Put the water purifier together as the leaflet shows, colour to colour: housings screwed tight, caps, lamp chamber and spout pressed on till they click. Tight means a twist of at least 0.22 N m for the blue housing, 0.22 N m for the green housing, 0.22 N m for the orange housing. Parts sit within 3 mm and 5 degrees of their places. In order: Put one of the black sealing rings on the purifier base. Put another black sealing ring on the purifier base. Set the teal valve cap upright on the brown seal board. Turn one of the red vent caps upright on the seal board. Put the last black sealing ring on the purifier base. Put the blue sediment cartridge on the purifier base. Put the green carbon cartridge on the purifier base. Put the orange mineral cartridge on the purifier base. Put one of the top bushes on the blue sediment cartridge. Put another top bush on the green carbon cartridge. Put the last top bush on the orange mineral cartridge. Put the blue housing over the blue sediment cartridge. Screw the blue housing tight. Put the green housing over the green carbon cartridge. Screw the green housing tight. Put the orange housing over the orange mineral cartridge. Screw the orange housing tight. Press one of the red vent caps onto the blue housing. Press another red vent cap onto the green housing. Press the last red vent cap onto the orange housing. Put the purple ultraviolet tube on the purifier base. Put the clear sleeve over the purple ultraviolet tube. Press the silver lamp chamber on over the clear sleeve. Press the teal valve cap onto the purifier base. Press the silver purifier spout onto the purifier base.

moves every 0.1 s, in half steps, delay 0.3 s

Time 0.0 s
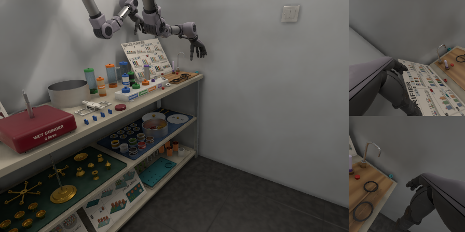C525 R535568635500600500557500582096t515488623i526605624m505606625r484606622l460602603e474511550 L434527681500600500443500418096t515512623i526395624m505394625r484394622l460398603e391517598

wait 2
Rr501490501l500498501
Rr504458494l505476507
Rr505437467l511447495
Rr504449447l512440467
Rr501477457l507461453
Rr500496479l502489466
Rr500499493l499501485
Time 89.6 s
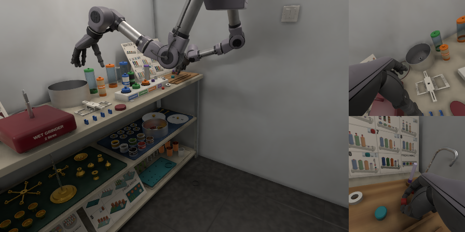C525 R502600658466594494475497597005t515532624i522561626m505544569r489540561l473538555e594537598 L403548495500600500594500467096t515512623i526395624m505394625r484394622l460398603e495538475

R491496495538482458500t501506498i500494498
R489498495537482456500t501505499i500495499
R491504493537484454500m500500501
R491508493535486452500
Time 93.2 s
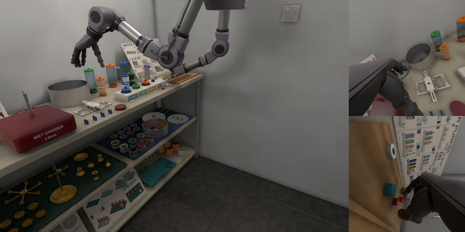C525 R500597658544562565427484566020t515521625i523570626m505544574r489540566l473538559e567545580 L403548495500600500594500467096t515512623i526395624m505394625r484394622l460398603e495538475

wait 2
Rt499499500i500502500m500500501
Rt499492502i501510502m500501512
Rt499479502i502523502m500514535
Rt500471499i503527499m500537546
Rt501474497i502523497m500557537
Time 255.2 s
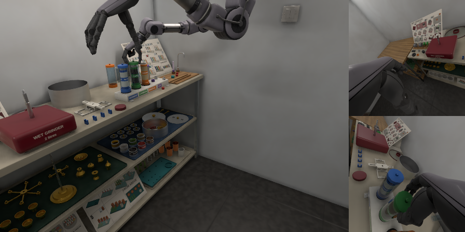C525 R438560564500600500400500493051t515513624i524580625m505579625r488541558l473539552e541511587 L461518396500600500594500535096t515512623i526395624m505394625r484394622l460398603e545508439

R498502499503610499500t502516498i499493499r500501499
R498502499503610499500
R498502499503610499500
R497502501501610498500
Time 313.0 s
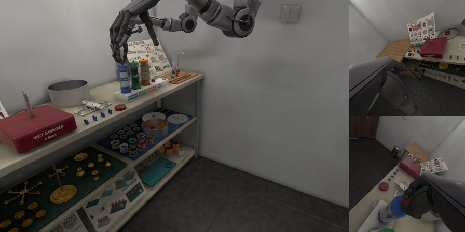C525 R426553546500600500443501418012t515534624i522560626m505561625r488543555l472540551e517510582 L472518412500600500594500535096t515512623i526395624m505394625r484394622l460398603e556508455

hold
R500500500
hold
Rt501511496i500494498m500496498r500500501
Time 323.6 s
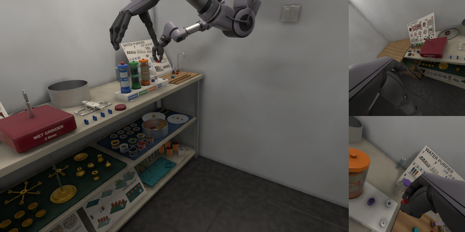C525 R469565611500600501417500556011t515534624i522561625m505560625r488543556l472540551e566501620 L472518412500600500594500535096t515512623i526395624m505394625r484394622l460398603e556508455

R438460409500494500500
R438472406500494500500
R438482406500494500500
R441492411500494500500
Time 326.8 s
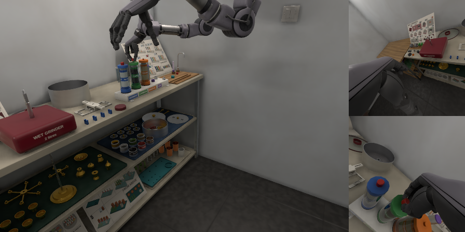C525 R437555564500600500411499546009t514535624i522559625m505560625r488543556l472540551e539515569 L472518412500600500594500535096t515512623i526395624m505394625r484394622l460398603e556508455

hold
hold
R500502500
hold
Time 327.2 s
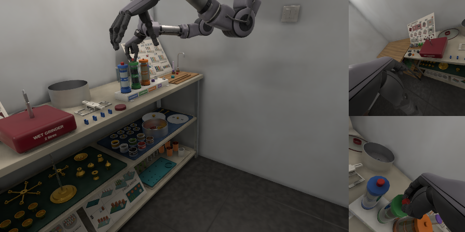C525 R437555564500600500411499546009t512535624i521558624m505560625r488543556l472540551e539515569 L472518412500600500594500535096t515512623i526395624m505394625r484394622l460398603e556508455

hold
R500500500
hold
hold
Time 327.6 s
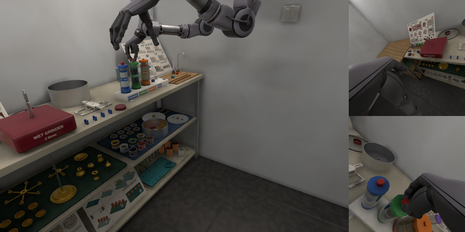C525 R438555564499600500411499546009t513535624i521559625m505560626r488543556l472540551e539515569 L472518412500600500594500535096t515512623i526395624m505394625r484394622l460398603e555508455

hold
Rt504528488m500485492
Rt502514496i500494498m500492497
R501502498501500498500t501500500i500501500m500500501
Rt500499500m500501500
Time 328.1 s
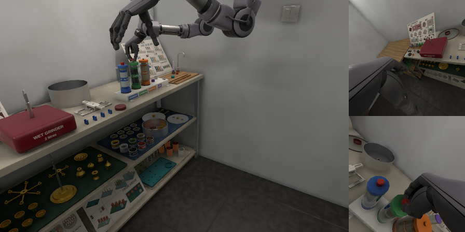C525 R438555564499600500411499546009t513535624i521559625m505560626r488543556l472540551e540515569 L472518412500600500594500535096t515512623i526395624m505394625r484394622l460398603e555508455

Ri500501500
Rt500500499m500501499
Rt500499500i500501500m500501500
Rt500495500i501506500m500505500r500500501l500500501
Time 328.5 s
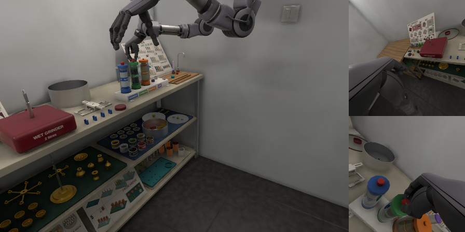C525 R438555564500600501411500546013t514533624i522560625m505561627r488543556l472540551e539515569 L472518412500600500594500535096t515512623i526395624m505394625r484394622l460398603e555508455

Rt501493500i501508500m500506499r500498505l500499504
Rt501495500m500504499r500497506l501498506
Rt501498500i500501500r500498507l501498506
R500494500r500499505l500499504
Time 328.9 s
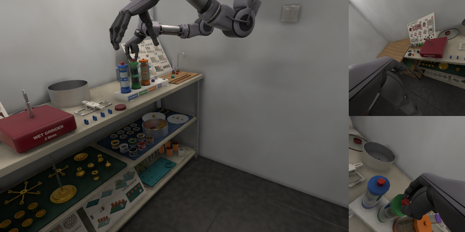C525 R438555564500600501411500546017t513531624i522562625m505563626r488543556l472540551e539515569 L472518412500600500594500535096t515512623i526395624m505394625r484394622l460398603e556508455

R500484500l500500503
R501480498m500499500r500500502
R502486497498500499500
R504494498
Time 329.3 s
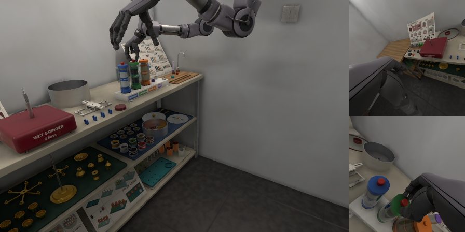C525 R438555564500600501411500546026t514526624i522567625m505567625r489540564l473538558e539515569 L472518412500600500594500535096t515512623i526395624m505394625r484394622l460398603e556508455

hold
hold
Rt501502500i500499500m500499500
Rt501505500i500496500m500496500
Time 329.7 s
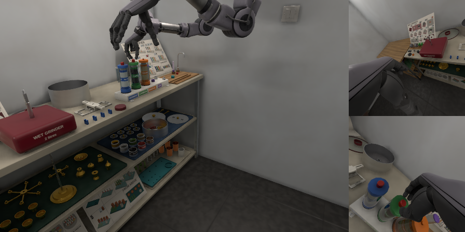C525 R438552563501600500411500546025t514526624i522567625m505567625r489540566l473538559e539515568 L472518412500600500594500535096t515512623i526395624m505394625r484394622l460398603e556508455

Rm500496500
Rt500504500i500496500m500496500
Rt500504500i500496500m500496500
Ri500496500m500496500
Rt500504500i500496500m500496500
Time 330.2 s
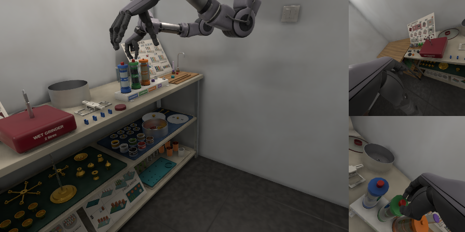C525 R438552563501600500411501546017t515531624i522563625m505563625r489540566l473538559e539515568 L472518412500600500594500535096t515512623i526395624m505394625r484394622l460398603e556508455

Rt500504500i500496500m500495500
Rt500504500i500496500m500495500
Rt500504500i500496500m500495500
Rt500504500i500496500m500495500
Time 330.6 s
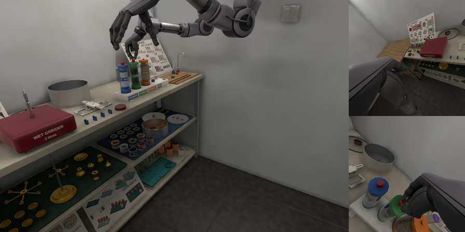C525 R438552563501600500411500546008t515535624i521559625m505558625r489540566l473538559e539515568 L472518412500600500594500535096t515512623i526395624m505394625r484394622l460398603e556508455

Rt500504500i500496500
Rt500504500i500496500
Rt500503499i500498499m500498499
Rt500508497i500495498m500496498r500500498l500500499
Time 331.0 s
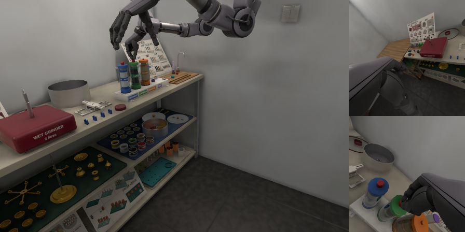C525 R438552563501600500411500546000t515540624i521554625m505552625r489540566l473538559e539515568 L472518412500600500594500535096t515512623i526395624m505394625r484394622l460398603e556508455

Rt501513495i499493497m500493497r500500497l500500497
Rt501514495i499492497r500500497
Rr500500497
R500504500t502513495m500495497r500500497l500500498
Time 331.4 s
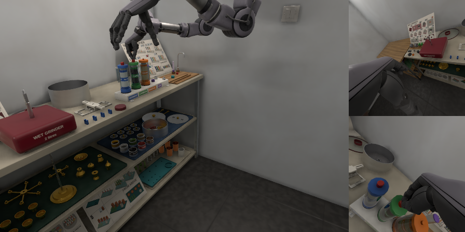C525 R438552563501600500411500546000t515542624i521552625m505550625r489540565l473538559e539515568 L472518412500600500594500535096t515512623i526395624m505394625r484394622l460398603e556508455

R500510500r500500497l500500498
R500514500r500500497l500500498
R503518499r500501497l500501498
R503520499t502512496i500494498m500496498l500501498
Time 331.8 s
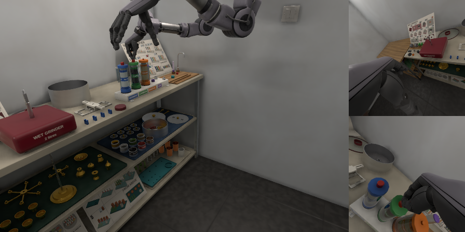C525 R438552563500600500411500546000t515543624i521552625m505548624r489540561l473538556e539515568 L472518412500600500594500535096t515512623i526395624m505394625r484394622l460398603e556508455

R504524501t501506498i500497499m500499500r500501499
R503500499500500500500r500501500
Ri500499500r500501501l500500501
Rr500500502
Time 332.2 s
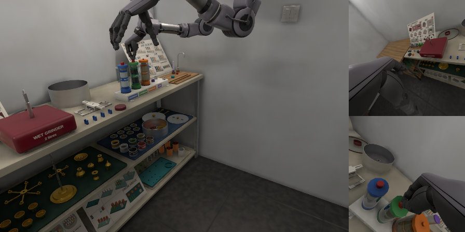C525 R438552563500600500411499546000t514541624i521550624m505548624r488541558l473539553e539515568 L472518412500600500594500535096t515512623i526395624m505394625r484394622l460398603e556508455

Rt501509497i500496498
Ri500496498m500497498
Rt501511496i500495498r500501499l500501499
R503502499499500497500m500496498
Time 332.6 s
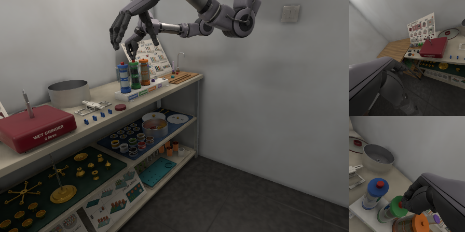C525 R438552563499600500411499546000t515542624i521551625m505549625r488541559l473539554e539515568 L472518412500600500594500535096t515512623i526395624m505394625r484394622l460398603e556508455

Rt501505498i500500499m500501500r500500501l500500501
Rt501492500i501510501m500512501r500498504l500499504
Rt500483501i502517501m500521502r500499506l501498506
Rt500482501i502517501m500517501r500499505l500499504
Ri501514500m500515500r500500504l500499503
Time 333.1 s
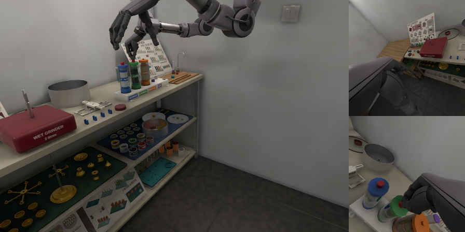C525 R438552563501600500411500546000t515542624i521552625m505550625r488542559l473539554e539515568 L472518412500600500594500535096t515512623i526395624m505394625r484394622l460398603e555508455

Ri500504499m500505499
Ri500501500m500501500
R500498500
R504482505500502500500
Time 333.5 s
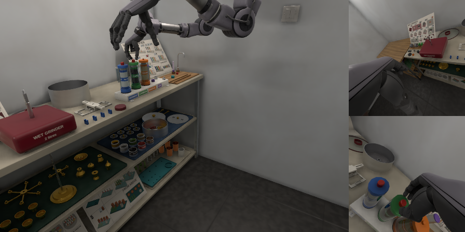C525 R438553563501600500411501546030t515525624i523570625m505570625r489540566l473537559e539515568 L472518412500600500594500535096t515512623i526395624m505394625r484394622l460398603e556508455

R512466515500508500500
R528474540500516500500
R548496565500524500500t500499500i500501500m500501500
R561516579500530500500
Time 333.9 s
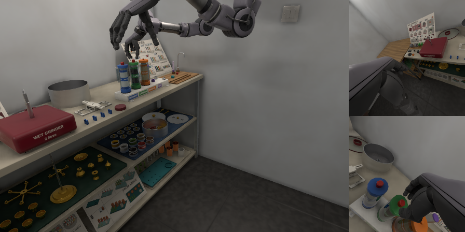C525 R439550564501600500411501546031t515524624i523570625m505570625r489540566l473537560e539515568 L472518412500600500594500535096t515512623i526395624m505394625r484394622l460398603e556508455

R563524582500532500500
R561528581500532500500
R564530585501532498500
R564530585501532498500
